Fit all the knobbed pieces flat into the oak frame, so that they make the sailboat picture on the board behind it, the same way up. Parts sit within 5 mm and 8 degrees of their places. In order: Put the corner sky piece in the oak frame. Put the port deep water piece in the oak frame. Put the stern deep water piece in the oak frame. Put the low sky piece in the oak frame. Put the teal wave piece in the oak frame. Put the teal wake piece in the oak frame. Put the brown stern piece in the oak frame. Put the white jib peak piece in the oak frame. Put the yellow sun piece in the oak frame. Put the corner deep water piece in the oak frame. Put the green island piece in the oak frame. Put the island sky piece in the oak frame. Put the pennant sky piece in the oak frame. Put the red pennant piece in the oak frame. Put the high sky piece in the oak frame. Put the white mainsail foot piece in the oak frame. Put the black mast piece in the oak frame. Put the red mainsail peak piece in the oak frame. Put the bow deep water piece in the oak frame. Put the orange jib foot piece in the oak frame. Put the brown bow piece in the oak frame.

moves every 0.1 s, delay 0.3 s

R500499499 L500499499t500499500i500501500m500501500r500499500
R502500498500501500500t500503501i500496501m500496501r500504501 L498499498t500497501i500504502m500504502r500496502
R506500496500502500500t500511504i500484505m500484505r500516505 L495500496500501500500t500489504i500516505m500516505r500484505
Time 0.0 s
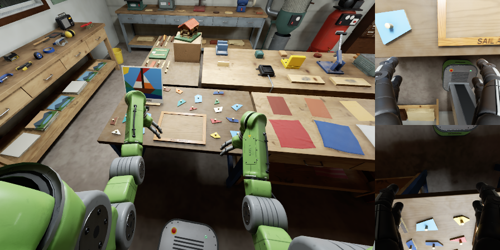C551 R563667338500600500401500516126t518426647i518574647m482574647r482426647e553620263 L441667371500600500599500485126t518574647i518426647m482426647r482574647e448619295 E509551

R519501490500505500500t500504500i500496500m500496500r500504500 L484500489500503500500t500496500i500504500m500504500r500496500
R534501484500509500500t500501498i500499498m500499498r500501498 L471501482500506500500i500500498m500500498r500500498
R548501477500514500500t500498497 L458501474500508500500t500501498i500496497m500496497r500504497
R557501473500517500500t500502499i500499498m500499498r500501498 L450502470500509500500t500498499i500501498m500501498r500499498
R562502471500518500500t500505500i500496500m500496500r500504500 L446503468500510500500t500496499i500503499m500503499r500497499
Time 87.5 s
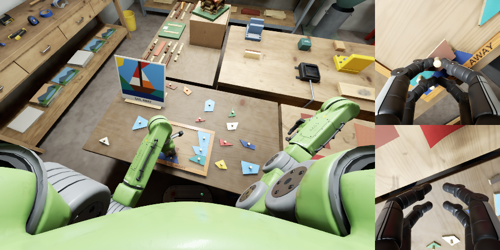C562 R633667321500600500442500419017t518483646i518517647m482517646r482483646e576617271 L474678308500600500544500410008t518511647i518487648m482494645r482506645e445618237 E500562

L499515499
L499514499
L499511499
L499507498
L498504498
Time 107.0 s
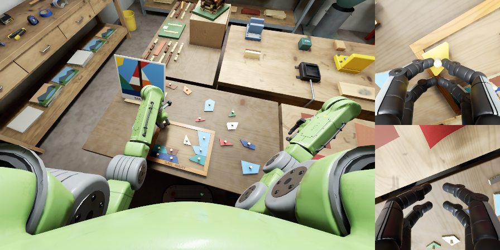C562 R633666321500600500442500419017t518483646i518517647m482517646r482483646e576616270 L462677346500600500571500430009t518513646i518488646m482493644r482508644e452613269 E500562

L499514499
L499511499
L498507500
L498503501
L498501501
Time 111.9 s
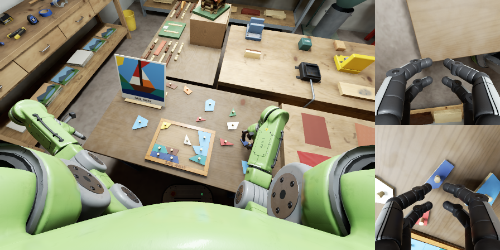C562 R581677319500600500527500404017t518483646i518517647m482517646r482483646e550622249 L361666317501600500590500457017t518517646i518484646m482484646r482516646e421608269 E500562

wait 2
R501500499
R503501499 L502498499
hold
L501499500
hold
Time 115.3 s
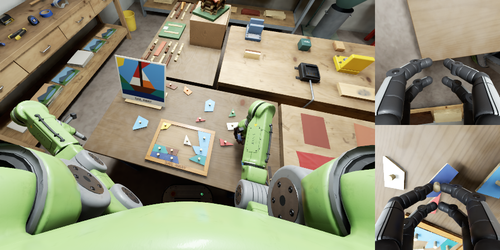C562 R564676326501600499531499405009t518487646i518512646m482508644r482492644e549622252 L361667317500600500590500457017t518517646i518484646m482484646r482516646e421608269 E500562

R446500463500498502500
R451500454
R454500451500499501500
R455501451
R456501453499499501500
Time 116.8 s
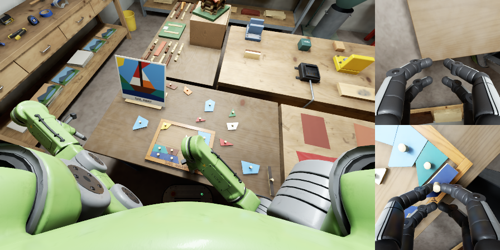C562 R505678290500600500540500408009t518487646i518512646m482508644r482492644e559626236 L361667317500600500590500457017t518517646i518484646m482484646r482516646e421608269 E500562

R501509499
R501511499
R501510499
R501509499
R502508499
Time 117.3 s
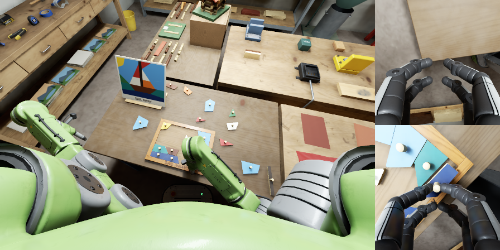C562 R505680290500600500540500408009t518487646i518512646m482508644r482492644e559627236 L361667317500600500590500457017t518517646i518484646m482484646r482516646e421608269 E500562

R502506499
R503505498
R505503498
R507502498
hold
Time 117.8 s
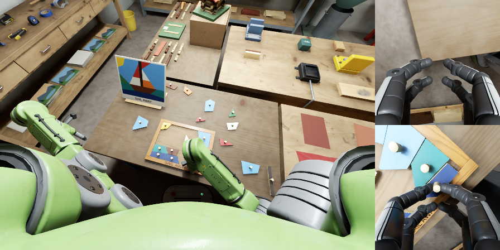C562 R505685289500600500539500408009t518487646i518512646m482508644r482492644e560628235 L361667317500600500590500457017t518517646i518484646m482484646r482516646e421608269 E500562

R503501499
hold
hold
hold
Rt500502500i500497499
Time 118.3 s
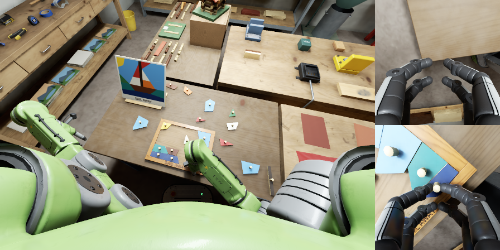C562 R507686289500600500540500408009t518487646i518512646m482508644r482492644e560628234 L361667317500600500590500457017t518517646i518484646m482484646r482516646e421608269 E500562

Rt500499500i500499500
Ri500501500m500501500r500499500
Rt500498500i500502500m500502500r500498500
Ri500502500m500503500r500497500
Rm500502500r500498500
Ri500502500m500504501r500496501
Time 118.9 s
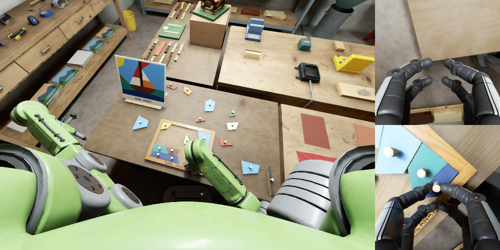C562 R507686289500600500540500408013t518484646i518514646m482510644r482490644e560628234 L361667317500600500590500457017t518517646i518484646m482484646r482516646e421608269 E500562

Rm500505502r500495502
Rt500499500i500502501m500505502r500495502
Rm500504501
Rm500503501
Rt500497500i500503500m500504501r500496500
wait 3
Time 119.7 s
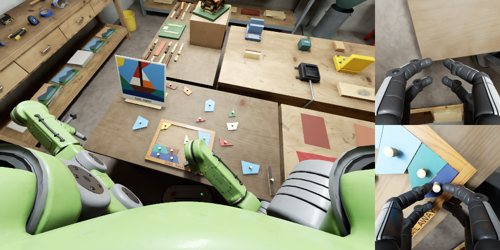C562 R507686289500600500540500408018t518483646i518517647m482517646r482484646e560628234 L361667317500600500590500457017t518517646i518484646m482484646r482516646e421608269 E500562

Rm500501500
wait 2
R501495499i500498500m500498500r500501500
R502490499t500504499i500493498m500493498r500506498
R504483502t500502500i500498500m500498500r500502500
R507480508i500497499m500497499r500502500
R517483522t500504499i500494498m500494498r500505499
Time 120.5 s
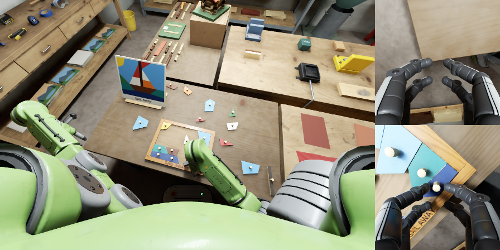C562 R507684289500600500539500408019t518481646i518517646m482517646r482482646e561628234 L361667317500600500590500457017t518517646i518484646m482484646r482516646e421608269 E500562

R527491536500499500500t500500501i500502501m500501501r500499501
R536496548t500499501m500503501r500498501
R541499554t500498501
R544500558501499499500e481497532
R544500559e486496540
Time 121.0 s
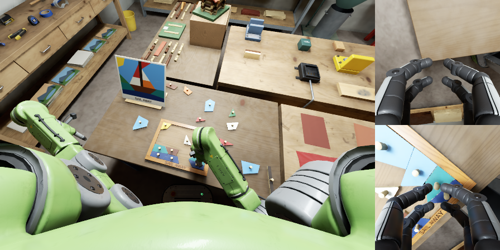C562 R517677303499600499540500408016t518483647i518515646m482515646r482484646e554625236 L361667317500600500590500457017t518517646i518484646m482484646r482516646e421608269 E500562

R544499559e492496546
R544499558e497497550
R545499558501499499500e502494553
R545499558
R544499559
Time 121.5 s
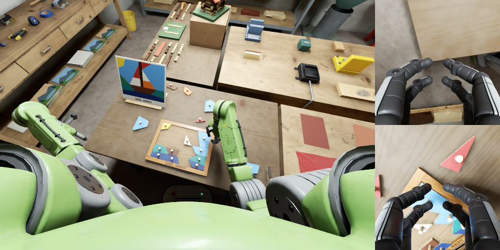C562 R540678334499600499541499409018t518483647i518517647m482517646r482483647e548624258 L361668317500600500590500457017t518517646i518484646m482484646r482516646e421609269 E500562

R543499557
R539500552502499500500
R533502544
R522503529
R511503515502500499500
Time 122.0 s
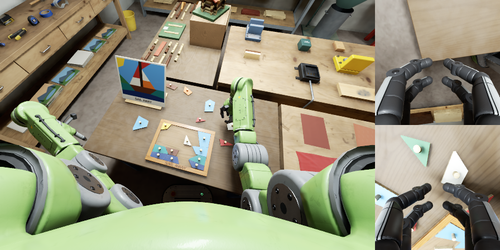C562 R562678363499600498542499409018t518483647i518517647m482517646r482483647e553618287 L361668317500600500590500457017t518517646i518484646m482484646r482516646e421609268 E500562

R504502505
R501500500
hold
hold
R501507500
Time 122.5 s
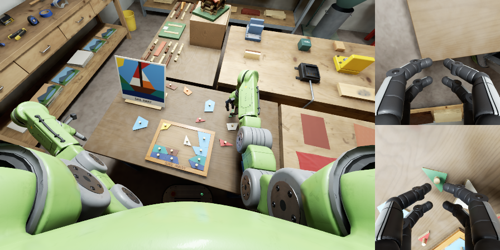C562 R568680371500600500543500409018t518483647i518517647m482517646r482483647e556615295 L361668317500600500590500457017t518517646i518484646m482484646r482516646e421609268 E500562

R501515500
R501518499
R501516499t500503500i500497500m500498500r500503500
R501511499t500504499i500495499m500496499r500505499
R501506499t500502500i500498500m500498500r500502500
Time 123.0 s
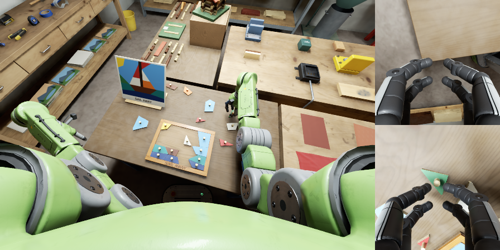C562 R568685371500600500543500410018t518483647i518517647m482517646r482483647e556616295 L361668317500600500590500457017t518517646i518484646m482484646r482516646e421609268 E500562

R500502499
hold
hold
Rt500503500i500497500m500498500r500502500
Rt500505500i500494500m500496500r500505500
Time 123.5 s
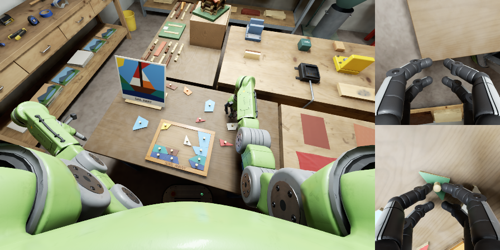C562 R568688371500600500543500409013t518486647i518514647m482514646r482486647e556617295 L361668317500600500590500457017t518517646i518484646m482484646r482516646e421609268 E500562

Rt500506500m500496500
Rt500500499i500499499m500495500r500505500
Rm500495500r500505500
Rt500500499m500495500r500505500
Rm500495500
Rt500504499i500494498m500497498r500504498
Rt500506498i500491497m500494496r500507496
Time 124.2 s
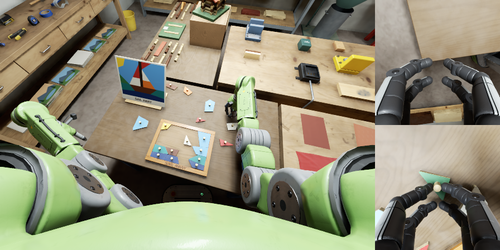C562 R568688371500600500543500410011t518487647i518513647m482508647r482493647e556617295 L361668317500600500590500457017t518517646i518484646m482484646r482516646e421609268 E500562

hold
Rt500506498i500491497m500493497r500507497
hold
hold
R501493499
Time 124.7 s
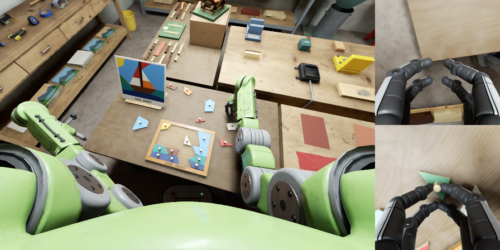C562 R568688371500600500543500409008t518488647i518512647m482507646r482495646e556617295 L361668317500600500590500457017t518517646i518484646m482484646r482516646e421609268 E500562

R500486499
R497476498500502500500
R491471495500505500500
R476476490500512500500
R461487485499519500500
R448495480499526500500
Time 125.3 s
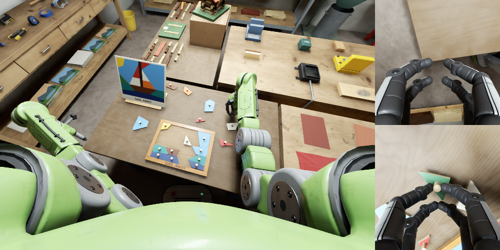C562 R566680371500600501540501408008t518488647i518512647m482507646r482495646e555616294 L361668317500600500590500457017t518517646i518484646m482484646r482516646e421609268 E500562

R441498478499530501500
R438500477499531501500
R439500477500532501500
R440501476500532501500
R441500476499532501500
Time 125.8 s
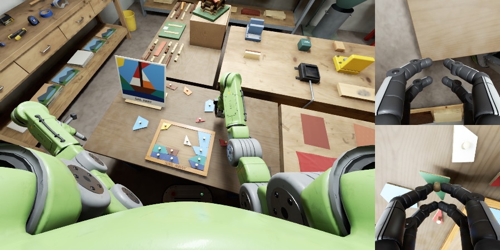C562 R540676362500600500495500400008t518488647i518512647m482507646r482495646e546620285 L361668317500600500590500457017t518517646i518484646m482484646r482516646e422609268 E500562

R441500477499531501500
R441500477500531501500
R442500476500531501500
R443499475499532501500
R443499475499532501500
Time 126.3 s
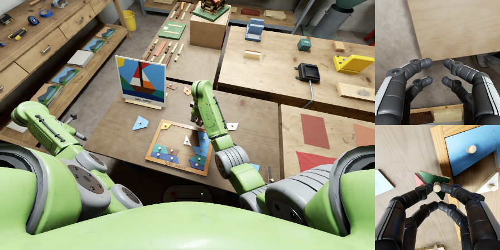C562 R508676350501600501442501419008t518488647i518512647m482507646r482495646e536625278 L361668317500600500590500457017t518517646i518484646m482484646r482516646e422609269 E500562

R443500475500532501500
R443499474500532501500
R445499475500531501500
R451501476500528501500
R459503480500523501500
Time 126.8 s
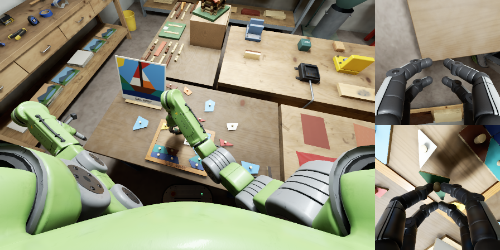C562 R478676337501600500407501464008t518488647i518512647m482507646r482495646e525626277 L361668317500600500590500457017t518517646i518484646m482484646r482516646e422609268 E500562

R473503486500516501500
R486503492500509501500
hold
hold
R501499500
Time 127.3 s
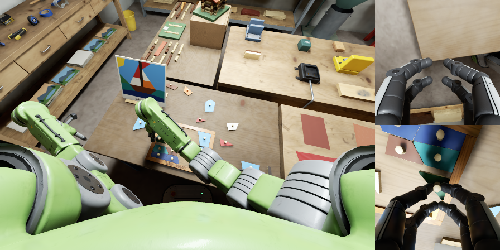C562 R460678329501600500400501499008t518488647i518512647m482507646r482495646e516625277 L362668317500600500590500457017t518517646i518484646m482484646r482516646e422609269 E500562

hold
R501500499
R501505500
R501511500
R501514500
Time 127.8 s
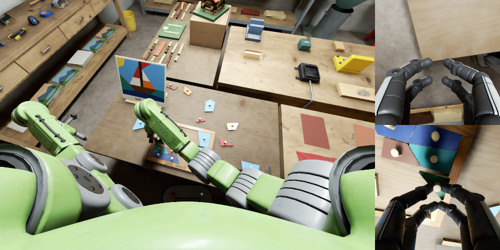C562 R459678329500600500400500499008t518488647i518512647m482507646r482495646e516625276 L361668317500600500590500457017t518517646i518484646m482484646r482516646e422609268 E500562

R501514500
R501511500
R501507499
R500503499
R500501499
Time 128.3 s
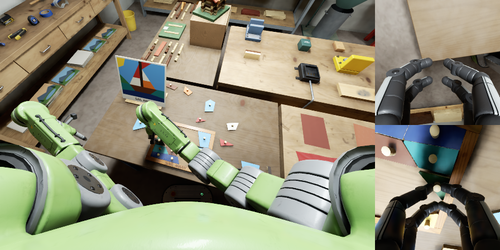C562 R459685329501600500400501499008t518488647i518512647m482507646r482495646e516627277 L361668317500600500590500457017t518517646i518484646m482484646r482516646e422609268 E500562

R500500499
hold
hold
Rt500505498i500494498m500495498r500505498
Rt500502499i500498499m500498499r500502499
Rt500499500i500501500m500501500r500499500
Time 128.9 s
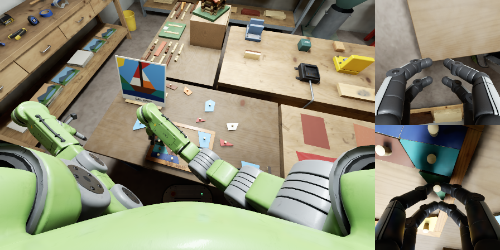C562 R459686329500600500400500499008t518488647i518512647m482507646r482495646e516627277 L361668317500600500590500457017t518517646i518484646m482484646r482516646e422609268 E500562

Rt500498500i500501500m500501500r500499500
R501500499t500498500i500502500m500502500r500498500
Rt500498500i500502500m500502500r500498500
Rt500496500i500504500m500507500r500493500
Rt500498500i500503500m500507500r500491500
hold
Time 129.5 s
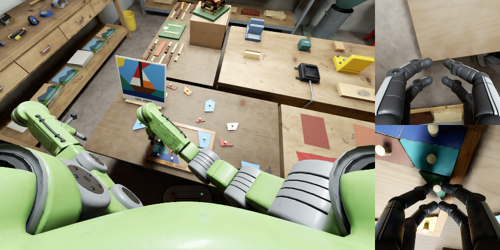C562 R459686329500600500400500499013t518485647i518514647m482509646r482493646e516627277 L361668317500600500590500457017t518517646i518484646m482484646r482516646e422609268 E500562

hold
Rm500502501
hold
hold
R501493499
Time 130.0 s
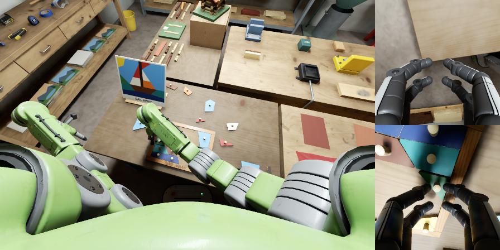C562 R459686329500600500400500499018t518483647i518517647m482517647r482483646e516627277 L361668317500600500590500457017t518517646i518484646m482484646r482516646e422609268 E500562

R501485499
R504475498
R510470496
R518475494
R524486493
R521495494
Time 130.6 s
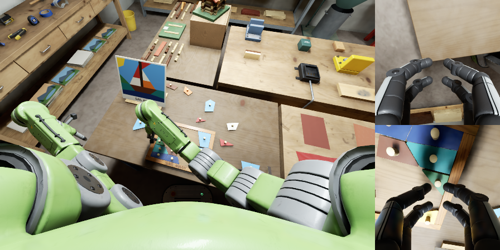C562 R460677329500600500400500499018t518483647i518517647m482517647r482483646e517626276 L361668317500600500590500457017t518517646i518484646m482484646r482516646e422609268 E500562

R514498495
R507500497
hold
hold
B501502498
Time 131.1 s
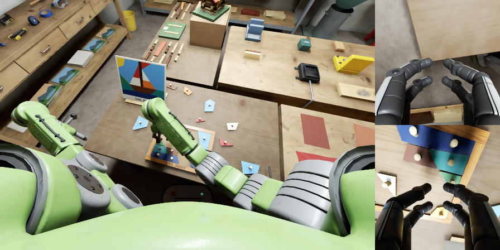C562 R468674326500600500400500499018t518483647i518517647m482517647r482483646e522627273 L361668317500600500590500457017t518517646i518484646m482484646r482516646e422609269 E500562

B503508492
B505516484
B508525475
B511534467
B514541460
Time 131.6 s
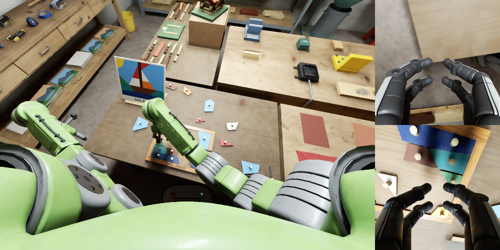C562 R467674327500600500400500499018t518483647i518517647m482517647r482483646e520627274 L360667317500600501590500457017t518517646i518484646m482484646r482516646e420609269 E500562

B516547455
B518551450
B520554446
B521556444
B521557443
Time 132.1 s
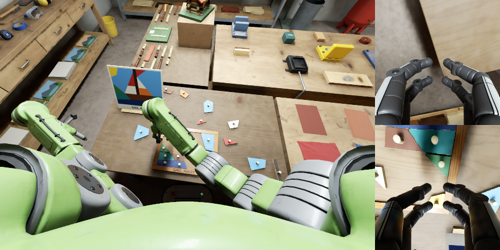C562 R468674327500600500400500499018t518483647i518517647m482517647r482483646e522627274 L361668317500600500590500457017t518517646i518484646m482484646r482516646e422609269 E500562

B520556444
B519553447
B518550451
B516545456
R503499499 B513539462
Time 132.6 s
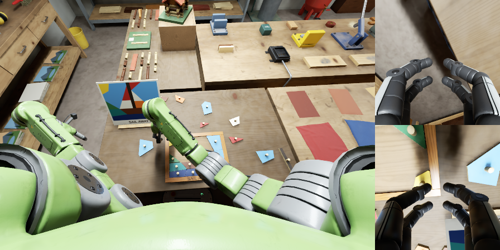C562 R469674326501600500400501499018t518483647i518517647m482517647r482483646e522627273 L362668317500600500590500457017t518517646i518484646m482484646r482516646e423609269 E500562

B511531469
B508523477
B505514486
hold
hold
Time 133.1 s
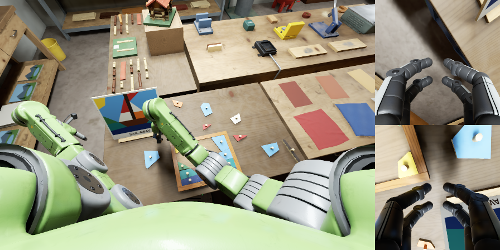C562 R469674326501600500400501499018t518483647i518517647m482517647r482483646e524627272 L362668317500600500590500457017t518517646i518484646m482484646r482516646e424609268 E500562

R503499498 B500500500
R505499501500501500500
R508500507500503500500
R521501518500508500500
R535502529500513500500
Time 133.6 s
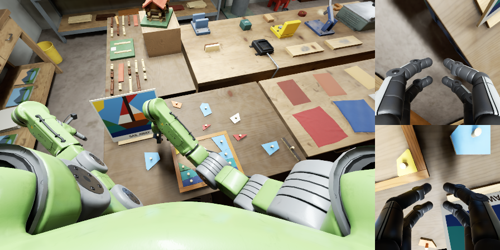C562 R469674327500600500400500500018t518483647i518517647m482517647r482483646e521627273 L361667317500600501590500457017t518517646i518484646m482484646r482516646e421609269 E500562

R546502540500518500500
R551502548500522500500
R553502551501525500500
R553502551501526500500
R551502551501526500500
